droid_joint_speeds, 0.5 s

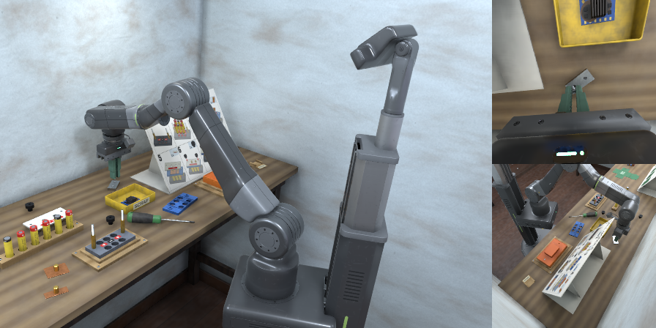R joints 20 53 51 0 76 5, 652 -282 861, 0 0 -100, 41 91 0, 8. Torso joints 342. Base. Camera 15 1059 1587, 12 -90 -41, -98 -17 8

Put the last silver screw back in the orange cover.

[-0.04, -0.34, 0.35, 0.00, 0.00, 0.05, 1.00, 0.000, 0.000, 0.000, 0.000]
